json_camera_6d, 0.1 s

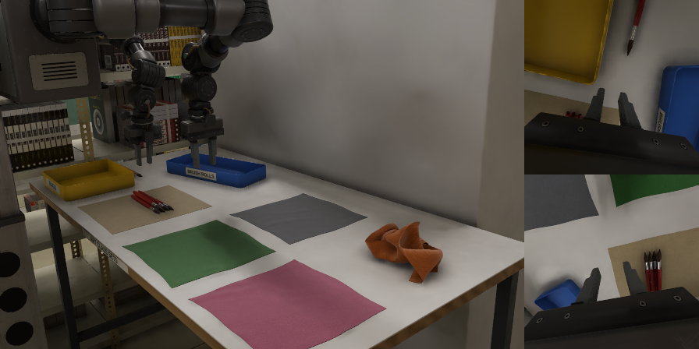R -161 -35 1446, 4 96 29, -80 21 -56, 41. L -386 -45 1688, -5 92 38, 79 -20 58, 26. Base. Camera 514, -4 -96 -29
{"right": {"position": [-0.161, -0.035, 1.446], "rotation": [0.597, 0.214, -0.773, -0.801, 0.205, -0.562], "gripper": 0.041}, "left": {"position": [-0.386, -0.045, 1.688], "rotation": [-0.614, -0.328, 0.718, 0.788, -0.200, 0.583], "gripper": 0.026}, "base": [0.000, 0.000, 0.000]}

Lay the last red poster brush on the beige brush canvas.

{"right": {"position": [-0.161, -0.035, 1.446], "rotation": [0.597, 0.213, -0.774, -0.801, 0.206, -0.562], "gripper": 0.041}, "left": {"position": [-0.404, -0.052, 1.735], "rotation": [-0.623, -0.345, 0.702, 0.780, -0.209, 0.590], "gripper": 0.026}, "base": [0.000, 0.000, 0.000]}
